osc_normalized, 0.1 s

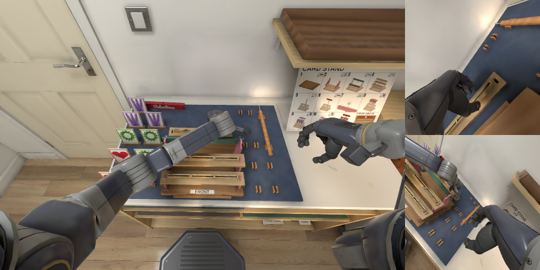R 339 -291 280, -1 0 -100, 96 29 -1, 36, tips 15 22 124, 24 72 125, 6 72 125, -10 40 66, -21 39 60. L 592 -61 50, 12 21 -97, -98 20 -8, 25, tips 15 -26 125, 21 -67 126, 4 -67 125, -13 -68 122, -28 -69 110. Base. Head 0 54. Camera 106 -2 682, 58 0 -82, 0 -100 0

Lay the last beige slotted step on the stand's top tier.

[0.000, 0.000, 0.000, 0.000, 0.000, 0.000, 0.26, 0.000, 0.000, 0.000, 0.000, 0.000, 0.000, 0.000, 0.000, 0.000, 0.000, 0.000, 0.000, 0.000, 0.000, 0.000, 0.003, 0.073, 0.055, -0.059, 0.032, -0.007, 0.47, 0.000, 0.000, 0.000, 0.000, 0.000, 0.000, 0.000, 0.000, 0.000, 0.000, 0.000, 0.000, 0.000, 0.000, 0.000, 0.000, 0.000, 0.000, 0.000, 0.000]
